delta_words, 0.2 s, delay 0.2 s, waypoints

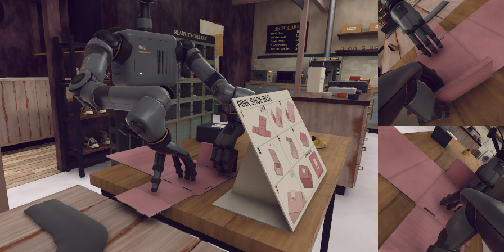R -50 300 681, -1 100 -2, 63 2 78, 96, tips 17 -13 122, 29 106 123, 6 109 124, -18 107 121. L 122 294 809, 11 98 15, 63 -18 76, 34, tips 15 -26 124, 26 -75 123, 6 -79 123, -15 -78 120. Base. Camera 1119, 0 20 98, 100 -1 0

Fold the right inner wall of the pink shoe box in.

R down 8 near 1 tipnear 1 tipleft 1t500500500i500500500m500498502r500500500 L right 6 down 1 away 3 tipnear 5 tipleft 4 close 2t500500500i500500500m500504500r500504500 B500500500
